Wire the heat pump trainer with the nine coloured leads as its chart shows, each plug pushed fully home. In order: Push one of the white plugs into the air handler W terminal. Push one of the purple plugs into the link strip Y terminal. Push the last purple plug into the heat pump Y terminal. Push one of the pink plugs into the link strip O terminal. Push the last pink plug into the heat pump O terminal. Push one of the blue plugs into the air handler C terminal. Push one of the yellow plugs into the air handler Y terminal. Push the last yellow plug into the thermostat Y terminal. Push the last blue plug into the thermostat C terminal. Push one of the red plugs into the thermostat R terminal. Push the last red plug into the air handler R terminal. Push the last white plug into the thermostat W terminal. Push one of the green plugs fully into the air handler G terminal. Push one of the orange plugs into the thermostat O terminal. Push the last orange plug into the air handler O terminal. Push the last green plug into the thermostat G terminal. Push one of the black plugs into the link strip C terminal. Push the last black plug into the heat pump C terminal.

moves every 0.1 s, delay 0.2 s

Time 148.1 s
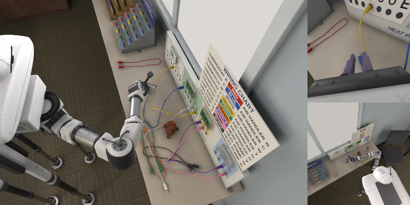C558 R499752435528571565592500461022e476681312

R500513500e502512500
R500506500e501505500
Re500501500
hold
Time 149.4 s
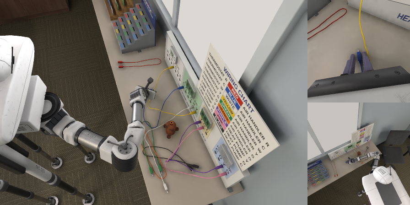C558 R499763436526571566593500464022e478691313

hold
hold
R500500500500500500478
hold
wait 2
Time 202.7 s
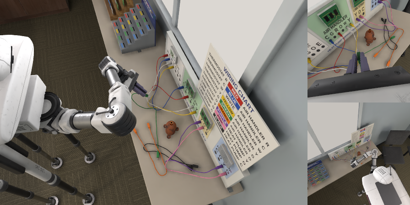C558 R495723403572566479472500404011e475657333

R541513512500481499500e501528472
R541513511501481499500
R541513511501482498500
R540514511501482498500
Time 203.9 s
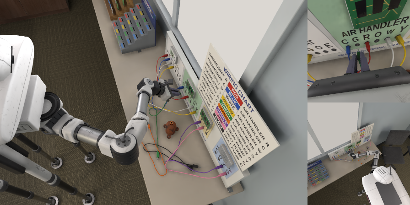C558 R538743417574562525532500405011e478683317

hold
hold
R500500500
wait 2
R502500501500501500500
R504500503
R506500503500501500500
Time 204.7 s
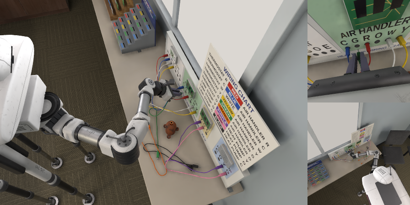C558 R539743417575562525532500405011e479684317

R508499503
R509499503
R510500504500500500500
R514500505
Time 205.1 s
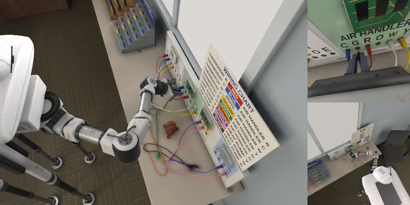C558 R542743418575562524531500405011e480684319

R516501505
R514501504
R511501503
R505502502
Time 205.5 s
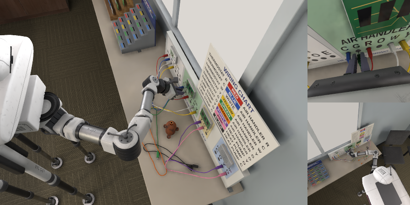C558 R544743419574563524530500405012e480684321

hold
hold
R502502501500500500517
R501502500
hold
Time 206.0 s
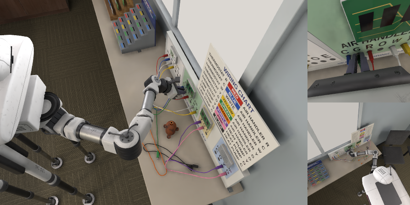C558 R546743420575562524530500405011e481685321

hold
hold
hold
hold
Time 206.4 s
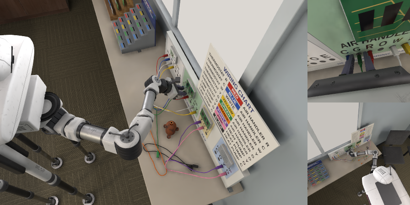C558 R546743420575562524530500405028e481685322

hold
R497501499499499504500
R494502497498499507500e498489500
R494502497498499507500
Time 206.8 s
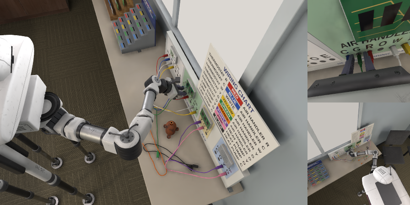C558 R546743420575562524531500405028e481685321

R495502498498499506500
hold
R499501500
hold
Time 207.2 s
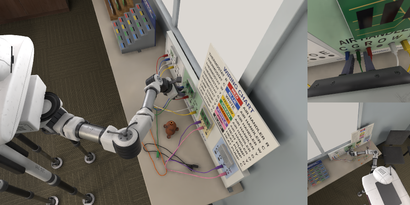C558 R544744419567570523532500405028e480681321

hold
R500500500500500501472
hold
hold
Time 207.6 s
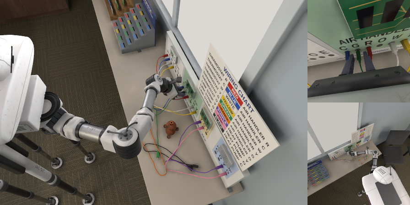C558 R544744419567570523532500405028e480681322

hold
hold
hold
hold
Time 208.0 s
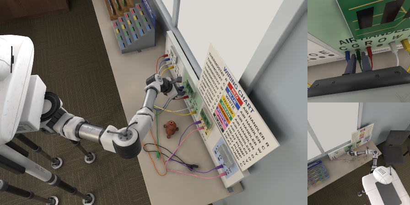C558 R544744419567571523532501405012e480681322

hold
hold
hold
R502500500
R505500501
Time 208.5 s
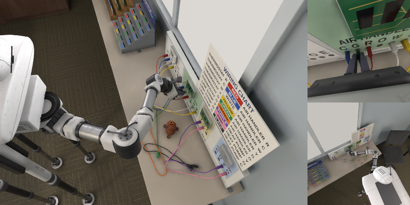C558 R544744419567571523532501405011e480681322

R508500502
R511500503
R511500503500500498500
R508500502
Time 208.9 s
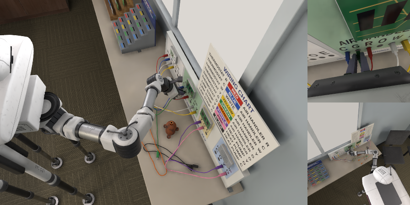C558 R544744419566572523532500405011e480681322

hold
hold
hold
R505500501501500498517
R502500500
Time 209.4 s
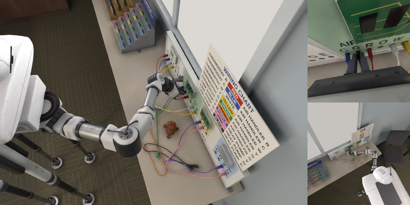C558 R545744420566572522532500405011e481681323

hold
R501501500
hold
hold
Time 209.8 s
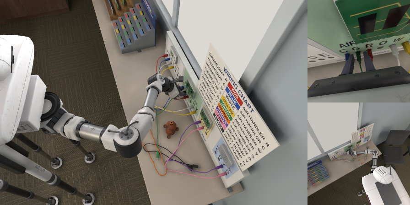C558 R546744420567571523532500405028e481681323

hold
hold
R497493499500500500504
R494486498500499500500
R490479495500496500500
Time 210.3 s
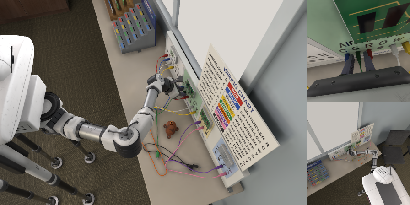C558 R546744419567571523532500405028e480682322

R486477491500493500500
R483483487500488500500e483485475
R482492485500484500500
R482498484500482500500
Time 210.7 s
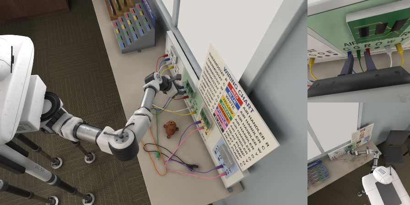C558 R542738418566571526536500407032e477677317

R481501484500481501500
R480502484500481501500
R481503483500481500500
R481505483500481500500
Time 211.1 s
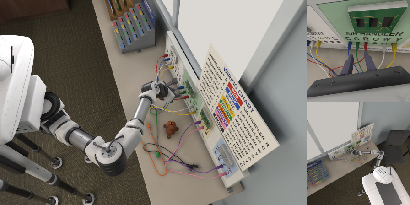C558 R533734410557571542560500420032e468674303

R481506483500481501500
R481505483500481501500
R481505483500481500500
R480505483500481500500
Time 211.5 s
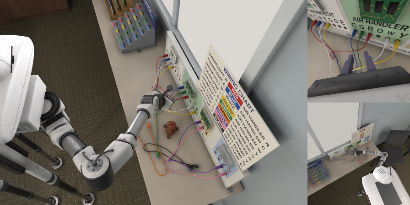C558 R525736403542571556580500440032e458673292

R480505483500481500500
R480505483501481500500
R480506483500481500500
R481505483500480500500
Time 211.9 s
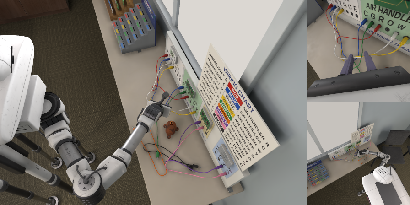C558 R516738395525571566594500465032e451685283

R481506483500480500500
R481507483500481500500
R480508483499481500500
R481512483499482500500
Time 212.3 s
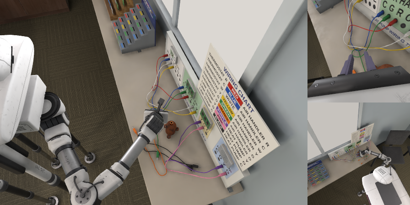C558 R508740388508570571599500489032e446699278

R482518484500483501500
R486526487500486501500
R491530491500491500500
R495529496499495500500
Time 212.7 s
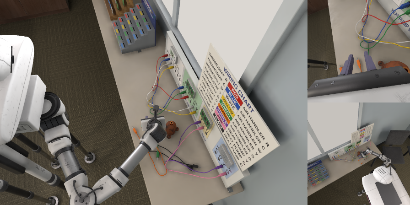C558 R499746380486570570598500520032e443707276

R498524498
R500515499
R500507500
hold
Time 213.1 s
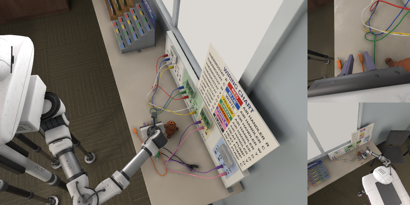C558 R496758378479571568596500529032e442714277

hold
hold
R501505501
R502510502500499500500
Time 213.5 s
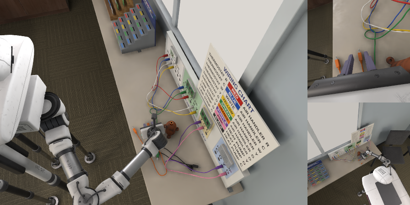C558 R496760378479571567596500529032e442714277

R501510501
R501506500
hold
R500501500
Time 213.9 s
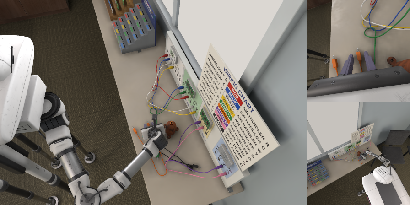C558 R497763378479571567595500530032e443716278

hold
hold
R500500500500500500468
hold
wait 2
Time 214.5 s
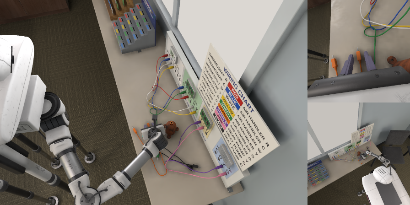C558 R497764378479571567595500530032e443716278

hold
hold
hold
hold
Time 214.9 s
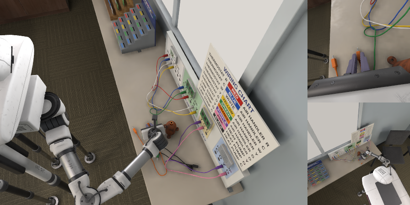C558 R497764378479571567595500530011e443716278

hold
Re499507501
Re496521503
Re494532506
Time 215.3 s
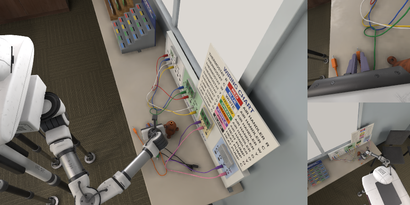C558 R497764378479571567595500530011e443716278

R500500501e494535509
Re495534511
R500500500e495535513
Re495535515
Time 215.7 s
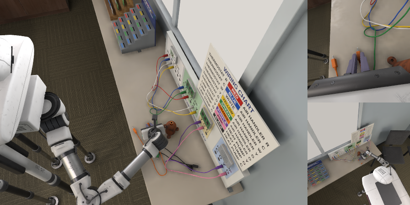C558 R497764378479571567595500530011e441728280

Re496533517
R500499500e497529518
R501494500e500515511
R500488499
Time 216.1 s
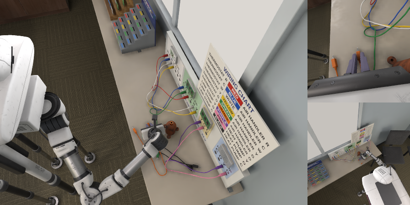C558 R497764378479571567595500530011e439743287

R499479494501502500500
R499471488501505500500
R499465479502509500500
R499462472502512500500
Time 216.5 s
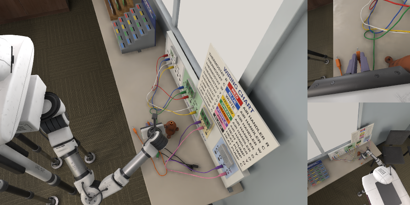C558 R497757376480570568596500527011e438746289

R499461467502513501500
R499462465503514501500
R499462465503514500500
R499461465503514500500
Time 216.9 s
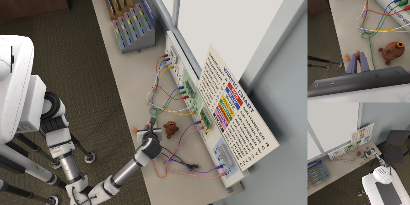C558 R496742365491569572599500512011e432740282

R499461465503515500500
R500461465502515500500
R503460467502514500500
R507459469503514500500
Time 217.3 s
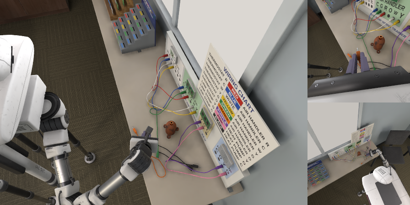C558 R496725350508565575599500489011e422735275

R512458472503515499500
R516456475502515499500
R518455475502515499500
R518455475503515498500
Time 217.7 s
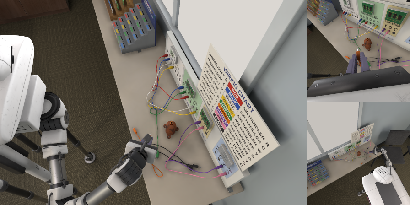C558 R500704334527562573594500465011e417726270

R518455475503516498500
R518455476502516498500
R518454476502515498500
R518454476502515498500
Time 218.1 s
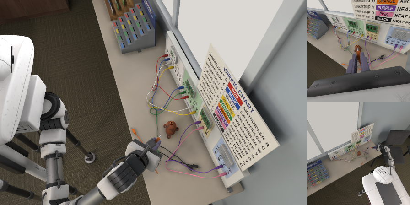C558 R508684323545559567583500444011e418712267

R518455478502516498500
R518454483502516498500
R518453492501515497500
R518451502501515497500
